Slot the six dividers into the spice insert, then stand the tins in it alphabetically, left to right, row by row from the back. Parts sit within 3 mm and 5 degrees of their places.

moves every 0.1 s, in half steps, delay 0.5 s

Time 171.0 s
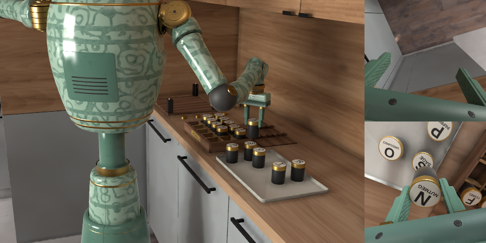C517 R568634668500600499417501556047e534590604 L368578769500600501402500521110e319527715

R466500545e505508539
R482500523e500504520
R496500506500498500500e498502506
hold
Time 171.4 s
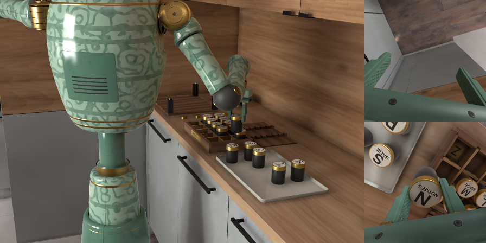C517 R554635686500600499412501548047e538593615 L368578769500600501402500521110e319527715

hold
R500518500
R500538498
R500554498
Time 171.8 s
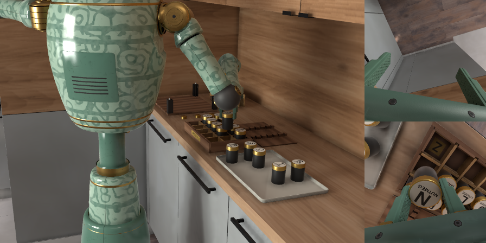C517 R547635694500600500411500546047e540595623 L368579770500600501402500521110e319527715

R500560498
R500558498e470518500
R500550498e476514500
R500534500e486506499
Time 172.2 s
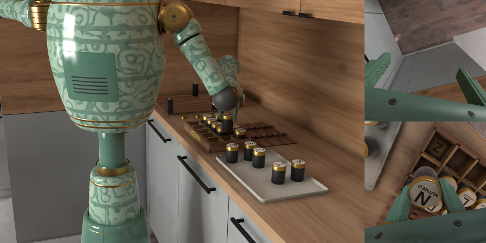C517 R547638694500600499411500546047e538595624 L368579769500600501402500521110e319527715

R500520500
hold
hold
R500502498500500500515
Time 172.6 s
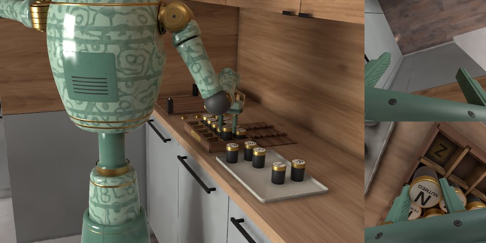C517 R547651694500600499411500546047e532599624 L368579769500600501402500521110e319527715

hold
R500500500
hold
R500494500
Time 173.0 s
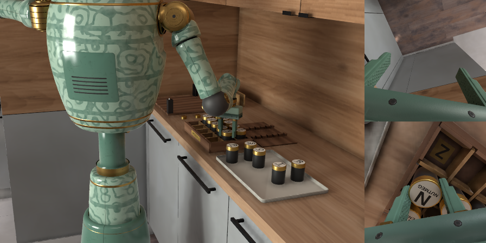C517 R547655694500600500411501546047e530600624 L368578769500600501402500521110e319527715

R500476500
R500456496
R507440483
R517432465
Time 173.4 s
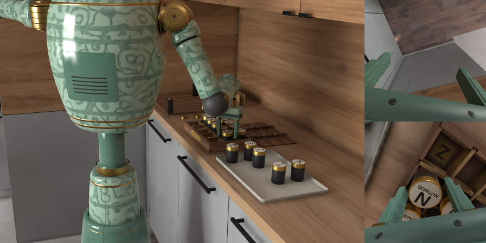C517 R547655694500600500411500546062e530600624 L368578769500600501402500521110e319527715

R529440440500498502500e522470448
R539458417e508468430
R544480405e490472425
R546496403498498500500e473478430
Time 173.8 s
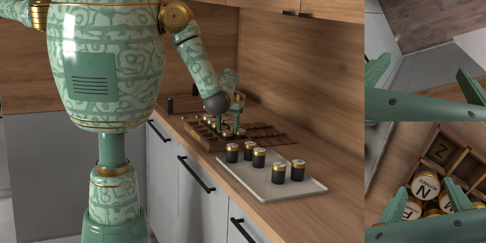C517 R548648693500600500411500546062e531600623 L368579769500600501402500521110e319527715

R546510403498496500500e463486441
R546522403e456492450
R546528403500498500500e457494458
R543532409e462494469
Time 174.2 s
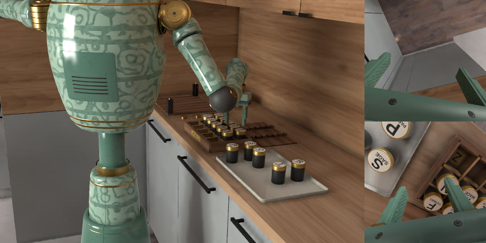C517 R555637679500600500411500545062e535594612 L368578769500600501402500521110e319527715

R534528426e472496480
R522520450e483498489
R512512473498500498500
hold
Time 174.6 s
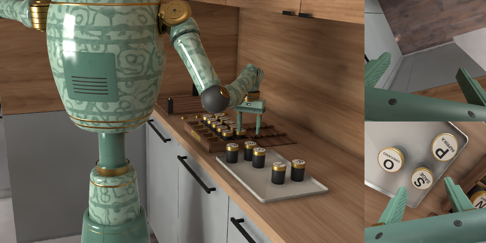C517 R566640658499600500410499543062e528590599 L368579769500600501402500521110e319527715

hold
hold
R500514500
R500526500
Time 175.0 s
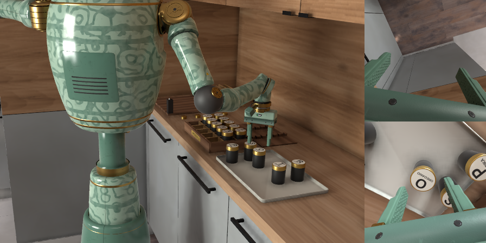C517 R572645644499600500410499543062e522589593 L368578769500600501402500521110e319527715

R500532500
R500534498
R500532498
R500526500
hold
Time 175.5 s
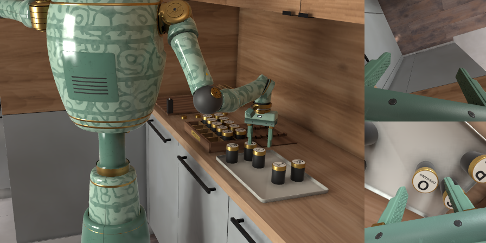C517 R573647644500600500409500543062e521590593 L368578769500600501402500521110e319527715

R500502500
hold
R500500500500500500480
hold
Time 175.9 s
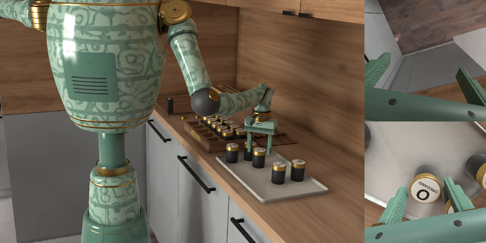C517 R573654643500600500410500543062e519592596 L368578769500600501402500521110e319527715

hold
hold
hold
R500500500500500500493
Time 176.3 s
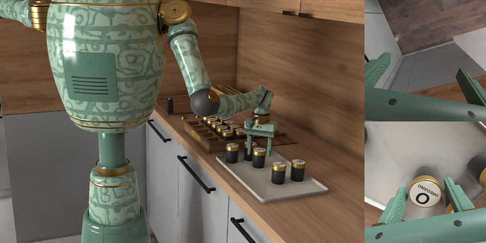C517 R573656644500600500409500543062e519592596 L368578769500600501402500521110e319527715

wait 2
R500478500500500500504
R500454500e505490488
R498434498e511482483
R498422502e522474478
R491424517
R481438539
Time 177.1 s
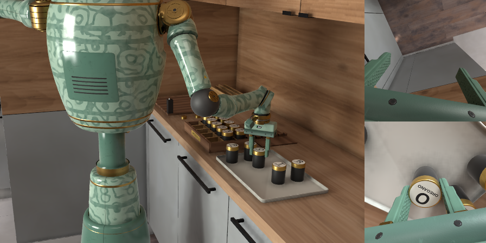C517 R573656644500600500409500543047e519592596 L368578769500600501402500521110e319527715

R467460564500502502500
R455482585e542500527
R453494593e541510543
R451500592e542512549
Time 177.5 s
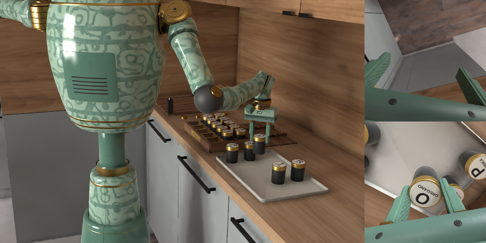C517 R572640644501600500410501543047e522588592 L368579769500600501402500521110e319527715

R451502592e542514557
R451502592e539514565
R450502594502502500500e536516575
R452502595e530518581
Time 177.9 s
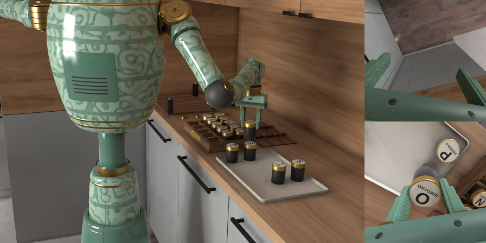C517 R564633659500600499410500543047e531585594 L368578769500600501402500521110e319527715

R452500595e521518586
R450500594e509520591
R450502594e499522594
R450502594502502500500e488522595
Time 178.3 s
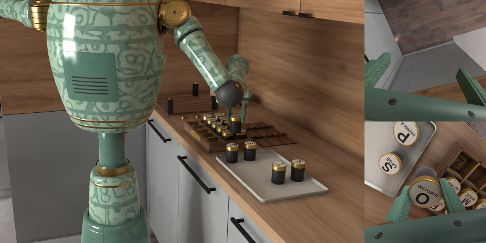C517 R552634679500600499410500543047e540588607 L368578769500600501402500521110e319527715

R450500594e478520597
R450500594e470516596
R450502594e464512595
R448502594e458508595
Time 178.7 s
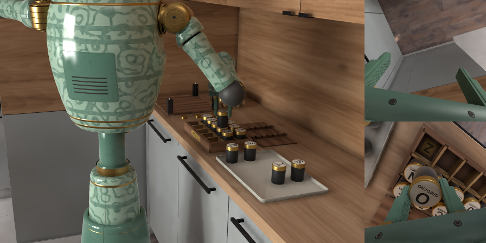C517 R541634700500600499410501544047e544592627 L368578769500600501402500521110e319527715

R448500594e453502591
R453500591
R460500571
R472500550502500500500
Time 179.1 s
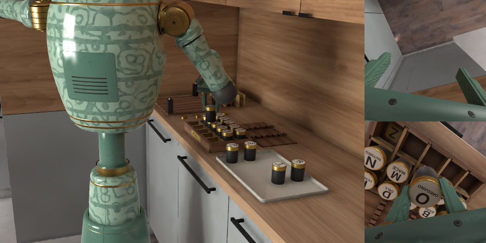C517 R530635720500600499411501545047e540596648 L368578769500600501402500521110e319527715

R486498527
hold
hold
hold
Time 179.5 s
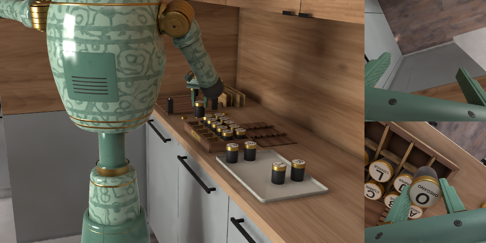C517 R519635740500600499410501544047e529596668 L368579770500600501402500521110e319527715

R496520498
R494540498
R496554498
R500558498
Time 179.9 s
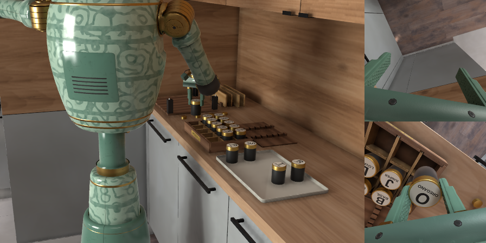C517 R516635745500600500410500545047e526595674 L368578769500600501402500521110e319527715

R500558498
R500550500
R500534500
R500520498
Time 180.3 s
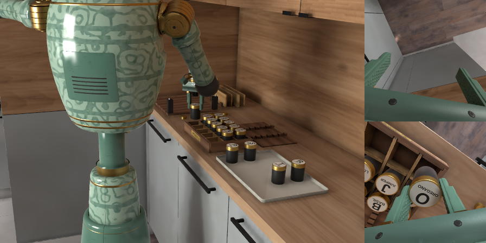C517 R515641744500600499411500545047e525596674 L368579769500600501402500521110e319527715

R500508498
hold
hold
R500500500
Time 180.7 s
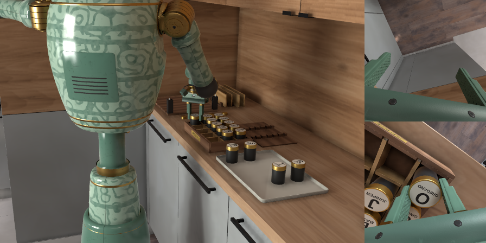C517 R515653744500600499410500545047e524597673 L368578769500600501402500521110e319527715

hold
hold
hold
R500500498500500500515
hold
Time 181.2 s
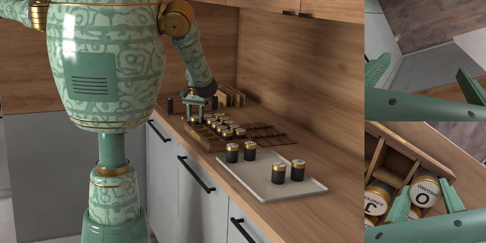C517 R515655745500600500410500545047e524597672 L368578769500600501402500521110e319527715

hold
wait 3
R500498500
R500484500
R500466498
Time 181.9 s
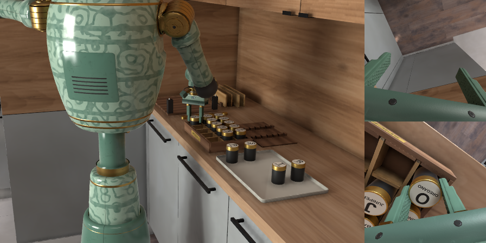C517 R515655745500600500410500545047e524597672 L368579769500600501402500521110e319527715

R505448488
R508434475500502500500
R516438451
R526450428498504500500
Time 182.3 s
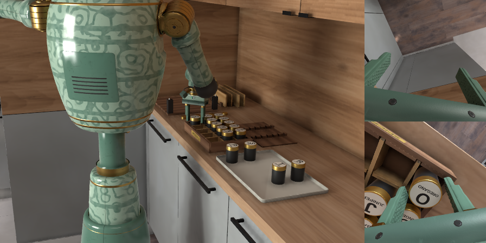C517 R515654744500600500410500545062e524597672 L368579769500600501402500521110e319527715

R529464412498506500500
R532474406498506500500
R533482406498506502500
R532488404498506502500
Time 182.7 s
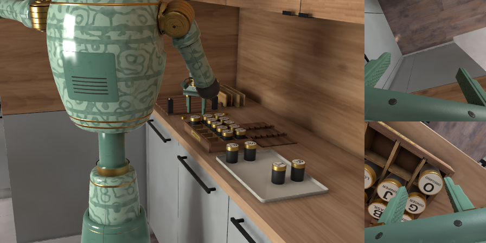C517 R516642741500600501411500545062e526597670 L368579770500600500402500521110e319527715

R532496404498506500500e530486404
R532502404498504500500e514486403
R532506404498504500500e506482400
R532510402498506500500e496480397
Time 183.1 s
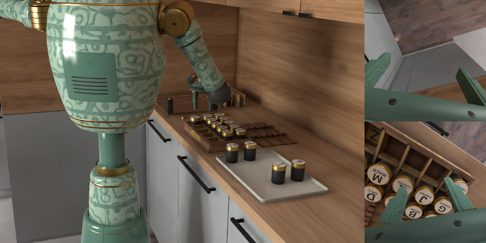C517 R524634722500600501413500549062e535598654 L368578769500600501402500521110e319527715

R532516404498506500500e482482398
R532520406498506500500e470482403
R534522404498506500500e459480406
R532524406498506500500e451480414
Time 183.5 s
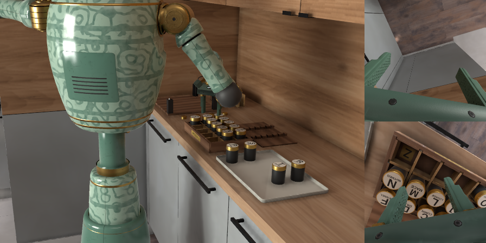C517 R532634701500600501415500552062e542595633 L368578769500600501402500521110e319527715

R531528408e446480423
R531530410500504500500
R524526428
R518520447
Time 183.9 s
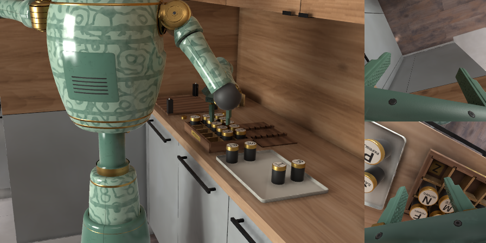C517 R539637680500600500417500556062e538591611 L368578769500600501402500521110e319527715

R510512473
R503504492
hold
hold
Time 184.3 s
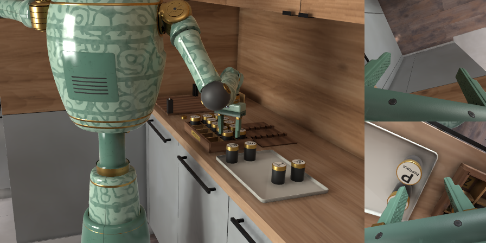C517 R547644660499600500419499559062e527586593 L368578769500600501402500521110e319527715

R500512498
R500526496500502500500
R500532498
R500532500
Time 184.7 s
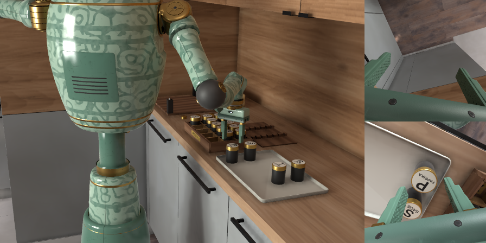C517 R549646655500600500419500559062e523584588 L368578769500600501402500521110e319527715

R500530500
R500526498
R500514498
hold
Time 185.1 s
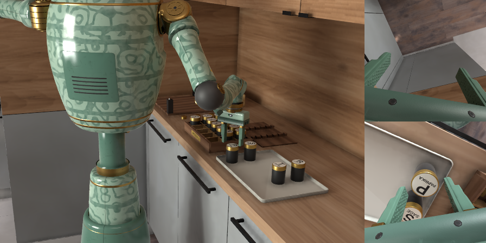C517 R549650655499600500420500560062e522585588 L368578769500600501402500521110e319527715

hold
R500498500500500500480
hold
hold
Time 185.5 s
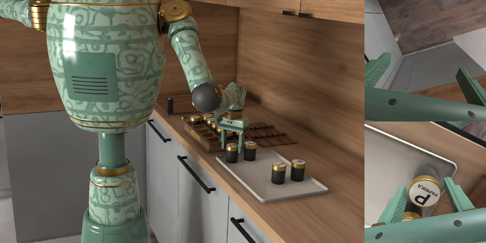C517 R549656655500600500420500560062e520587590 L368578769500600501402500521110e319527715

hold
R500500500500500500493
hold
hold
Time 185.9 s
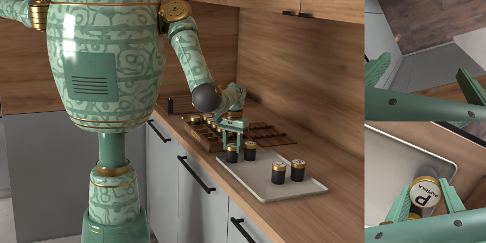C517 R549656655500600500420500560047e520587590 L368578769500600501402500521110e319527715

R500478500500500500504e500498498
R500454500
R500434500
R498422504
R492426519
R487438541498498500500
R477460568498494500500e566504549
R469482592500492500500
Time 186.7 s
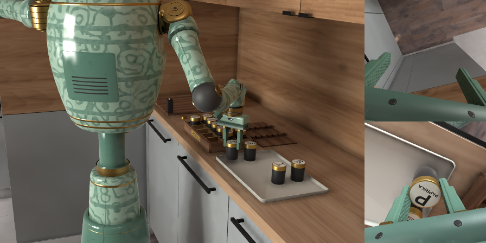C517 R549651655500600500420500560047e521586589 L368578769500600501402500521110e319527715

R468496600502494500500
R466500600502494502500e551526596
R466502598502494502500e534530601
R466502598502494500500e522530604
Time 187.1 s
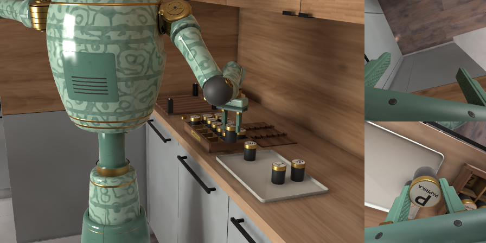C517 R547635659500600500420500559047e531581589 L368578769500600501402500521110e319527715

R464502599502492500500e508530607
R464502599502492502500e492530606
R464502601502494502500e482528607
R464502601502494500500e472524604
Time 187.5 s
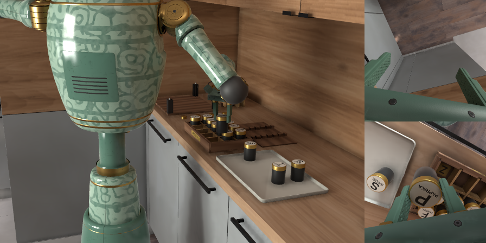C517 R539633680500600499416501555047e544585609 L368579769500600501402500521110e319527715

R464502599502494500500e464518601
R464502595502494500500e460512595
R472502578e466506576
R480500555e474502550
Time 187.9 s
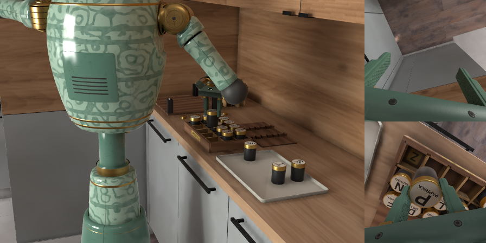C517 R531634702500600499413501550047e546592632 L368578769500600501402500521110e319527715

R488500527
hold
hold
R500498500
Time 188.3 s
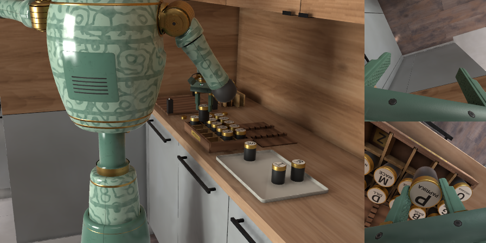C517 R523635723500600499411501546047e538596655 L368578769500600501402500521110e319527715

R500502500
R500518498
R498538496
R500552498500498500500
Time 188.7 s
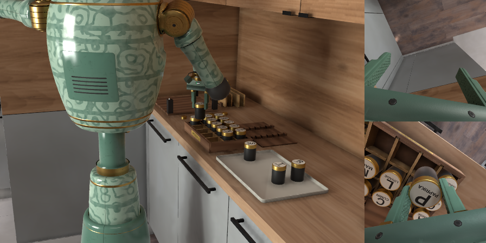C517 R520635731500600500411501546047e535596661 L368579769500600501402500521110e319527715

R500560498
R500558498
R500550498
R500534498
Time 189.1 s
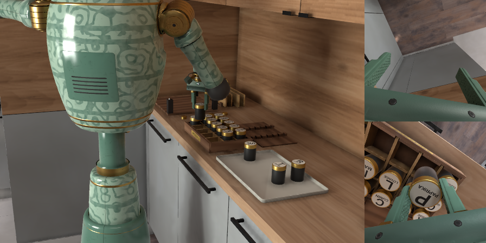C517 R520637731500600500411500546047e534596661 L368579770500600501402500521110e319527715

R500520498
hold
R500502500
hold
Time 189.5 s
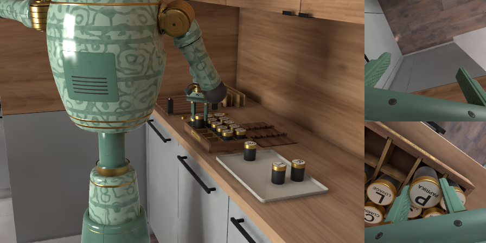C517 R520650730500600499411500545047e531599659 L368579769500600501402500521110e319527715

hold
R500500500
hold
hold
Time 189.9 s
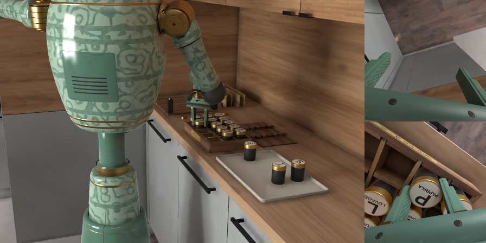C517 R520655730500600500411500545047e530599659 L368578769500600501402500521110e319527715

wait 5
R500500500500500500515
hold
hold
hold
R500494498
R500476498
R502454496
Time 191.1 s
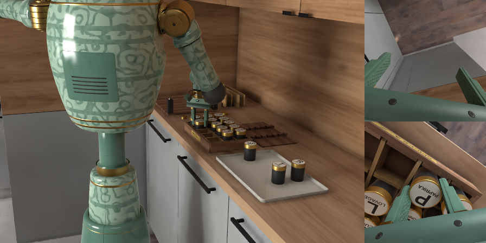C517 R520655730500600499411500545056e530599659 L368578769500600501402500521110e319527715

R511436483
R523430464
R541440439500498500500
R552456422498496502500
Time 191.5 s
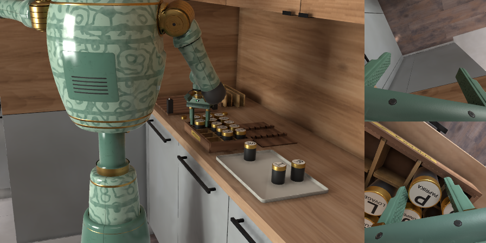C517 R520654730500600500411500545062e530599659 L368578769500600501402500521110e319527715

R557466412498494502500
R559472410498494500500e545466411
R559478410498494500500e535464409
R559482408498494500500e528460406
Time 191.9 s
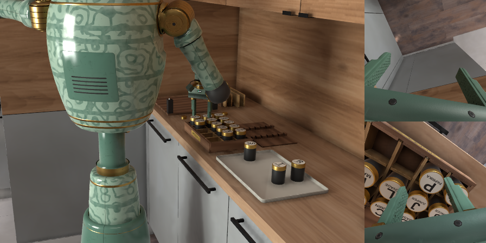C517 R523641726500600500411500545062e535597655 L368579770500600500402500521110e319527715

R561486409498494500500e514462405
R563490409498494500500e499468408
R562494407498494500500e485476413
R560498406498494500500e470484417
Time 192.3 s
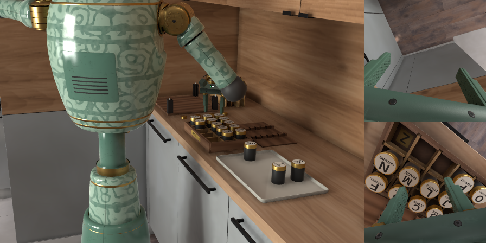C517 R535633709500600500409500541062e547591638 L368578769500600501402500521110e319527715

R562502407498494500500e460490427
R561506409498494500500e457496438
R562510407498494498500e456498448
R564514407498494498500e455500456
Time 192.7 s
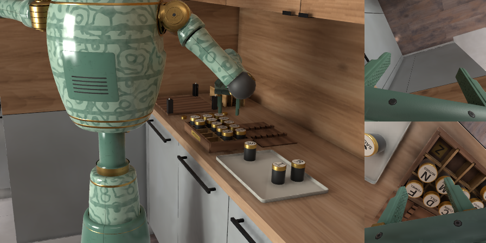C517 R550630689500600500407500537062e551583617 L368578769500600501402500521110e319527715

R564516407498494500500e459502467
R562518407498494500500e464504475
R562522407498494498500e471504484
R561526409498494498500e479504488
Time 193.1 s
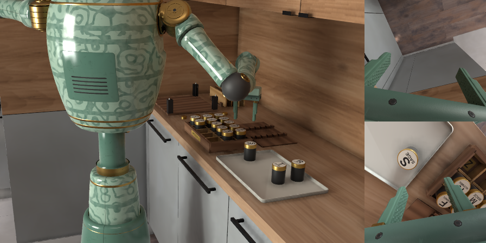C517 R563630669499600501406499533062e543581600 L368578769500600501402500521110e319527715

R559528408498494500500e486506495
R557530408498496500500
R559530410498496498500
R557530416
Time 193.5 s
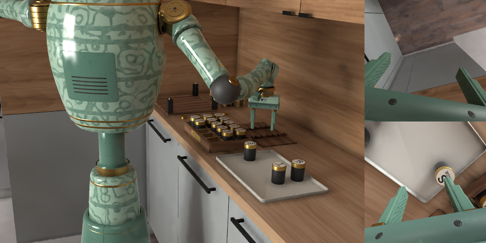C517 R578633650499600500404499528062e534581592 L368578769500600501402500521110e319527715

R544526431
R530520452
R516510475
hold
